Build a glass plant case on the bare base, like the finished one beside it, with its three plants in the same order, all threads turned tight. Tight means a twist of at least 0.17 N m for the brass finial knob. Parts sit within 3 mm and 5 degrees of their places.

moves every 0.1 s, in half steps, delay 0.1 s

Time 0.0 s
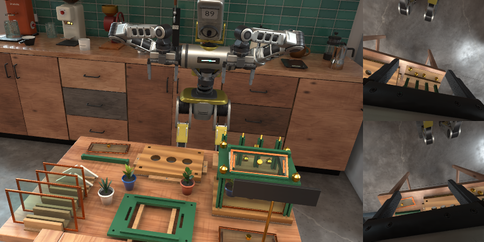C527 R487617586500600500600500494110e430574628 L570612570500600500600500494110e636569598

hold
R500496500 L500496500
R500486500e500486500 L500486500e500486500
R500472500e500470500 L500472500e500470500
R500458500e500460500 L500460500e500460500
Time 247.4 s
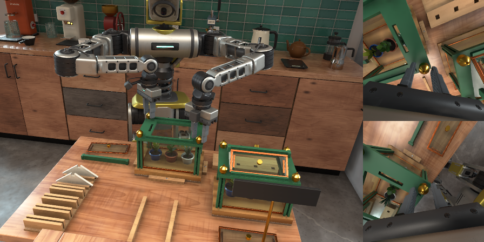C527 R476637530500600500434500575035e408577507 L525637486500600500579500439036e582571529

R500502500500400500500 L501502502500400500500
R500502500500392500500 L500500500500392500500
R500500500500390500500 L500498500500390500500e497492499
R500500500500390500500 L500500500500388500500
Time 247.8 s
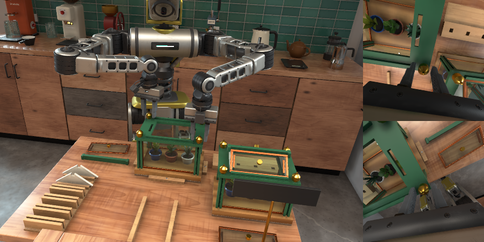C527 R476638530500600500400500507035e408576507 L525638486500600500599500511036e582570529

R498500501500390500500 L500500500500388500500
R500500500500388500500e501490497 L500500500500390500500
R500498500500388500500 L500500500498390501500
R500498500500390500500 L500500500498390501500e497492499
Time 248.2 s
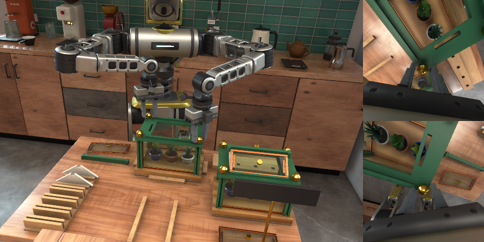C527 R476637530500600500427500431035e408574507 L525638486500600500559500581036e582570529

R500500500500390500500 L500500500500390500500
R500500500499390498500 L500498500500390500500
R500500500500390500500e497488499 L500500500500388500500
R500500500500390500500 L500500500500388500500
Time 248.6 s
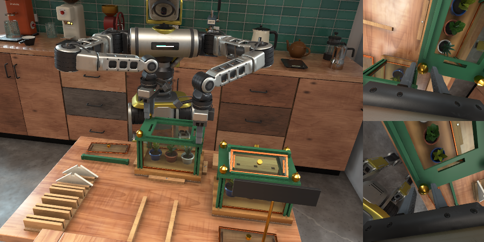C527 R476637530500600500490500400035e409572507 L525638486500600500491500600036e581569529

R500500500500388500500 L500500500500390500500
R500500500500390500500 L500500500498390501500
R500500500500390500500 L500500500498390501500e501488502
R500500500500390500500e500488500 L500500500500390500500
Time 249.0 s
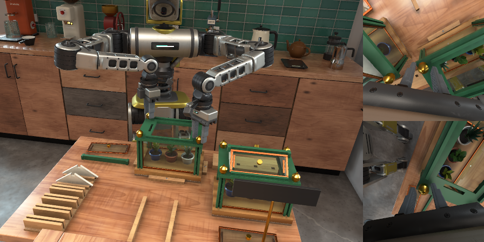C527 R476638530500600500574500432035e409572507 L525638486500600500415500552036e581568529

R500500500500390500500 L500500500500390500500
R500500500500388500500 L500500500500388500500
R500500500500388500500 L500500500500388500500
R499500498500390500500 L500500500500390500500
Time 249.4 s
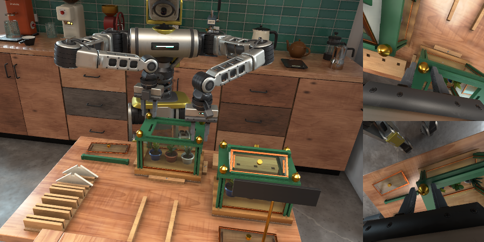C527 R476638530500600500600500499035e409570507 L526638486500600500402500483036e581567529

R500500500500390500500e504490501 L500500500500390500500
R500500500500390500500 L500500500500390500500
R500500500500390500500 L500500500500390500500
R500500500500390500500 L500500500500388500500e498488501
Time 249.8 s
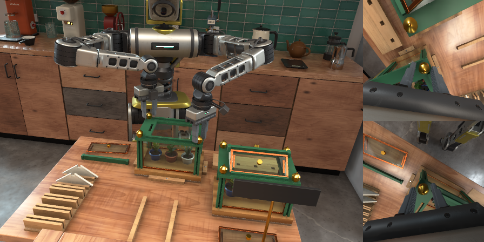C527 R476638530500600500569500572035e409569507 L526638486500600500445500416036e581566529

R500500500500390500500 L500500500500388500500
R500500500500388500500 L500498500500390500500
R500500500500414500500 L500500500500414500500
R500500500498458501500 L500500500500458500500
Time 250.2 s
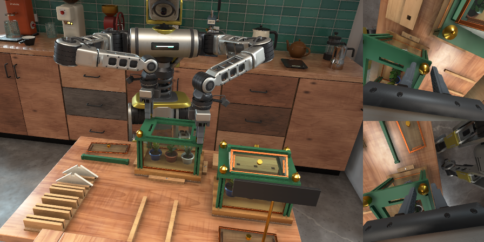C527 R476638530500600500496500600035e409568507 L525637486500600500523500403036e580564529

hold
hold
hold
hold
hold
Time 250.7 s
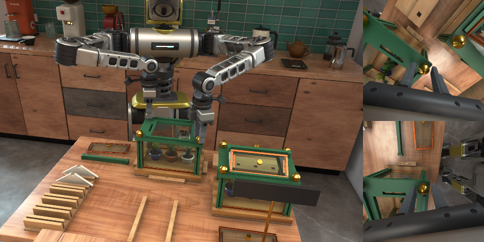C527 R476638530500600500486500599035e409568507 L525638486500600500533500405036e580564529

L502502499
hold
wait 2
R500502500500500500465 L500500500500500500465
hold
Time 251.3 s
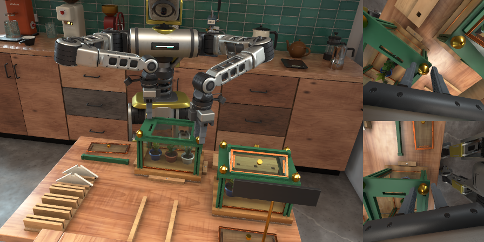C527 R476638530500600500486500599030e409568507 L526638486500600500533500405024e580564529

hold
hold
R499500498500524500500e500494500 L500500500500524500500
R499500498500568500500 L500500500500568500500
